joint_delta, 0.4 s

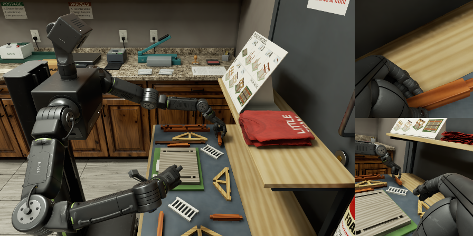R joints 5 64 0 103 122 -65 -25, 444 -284 211, -14 64 -76, 77 55 32, 81, tips 13 -11 103, 20 89 104, 5 90 105, -8 34 56, -18 32 50. L joints 55 16 -30 38 46 -49 9, 724 220 44, 2 -31 -95, -100 -7 0, 15, tips 11 -25 105, 18 -51 106, 3 -55 107, -8 -33 55, -18 -33 50. Torso joints 671. Base. Camera 481 -918 812, 0 87 -50, 100 0 0

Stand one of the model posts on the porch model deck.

R499500500501500500500500t500500500m500500500r500500500l500500500 L500506500521496484513485t503484496i500507498m499506500r500500500l500500500 B500500500
